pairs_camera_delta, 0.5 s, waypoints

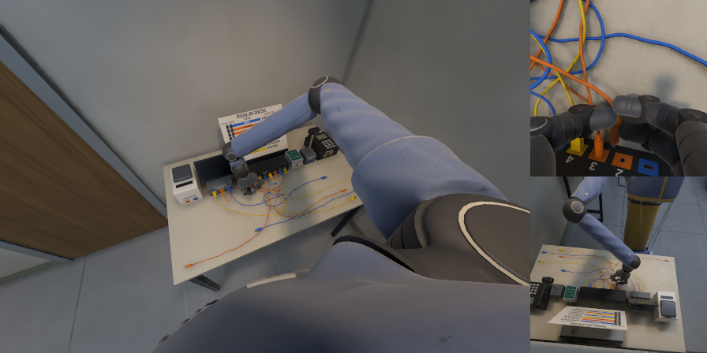R -65 80 1069, 21 46 86, -90 44 -1, 0, tips 0 -13 160, 15 3 160, -15 10 161. Base. Camera 937, 0 -61 -79

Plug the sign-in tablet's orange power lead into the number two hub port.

position x=-16 y=-6 z=+29 rotation rx=+0.4 ry=-1.2 rz=-1.3 thumb thumb_x=+0 thumb_y=+15 thumb_z=-9 index index_x=+0 index_y=-10 index_z=-6 middle middle_x=+0 middle_y=-13 middle_z=-7 | base forward=+0 left=+0 turn_left=+0.0
